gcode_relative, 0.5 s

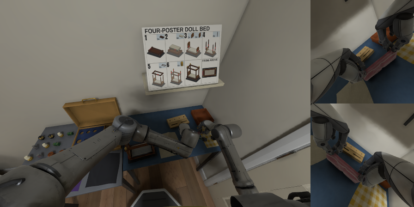R 514 -377 82, 6 7 -100, 97 24 8, 0, tips 18 48 131, 25 61 135, 7 58 134, -11 46 60. L 503 -245 81, 7 -7 -100, -99 7 -8, 0, tips 19 -50 131, 25 -63 135, 6 -59 133, -11 -47 60. Base. Head -4 45. Camera 136 -9 784, 70 -5 -71, -7 -100 0

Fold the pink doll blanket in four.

T1 G91 G1 X-21.0 Y-2.0 Z-7.6 A0.3 B-2.0 C0.0 S0.0
T2 G91 G1 X-20.2 Y-2.4 Z-7.6 A0.1 B-1.8 C0.0 S0.0
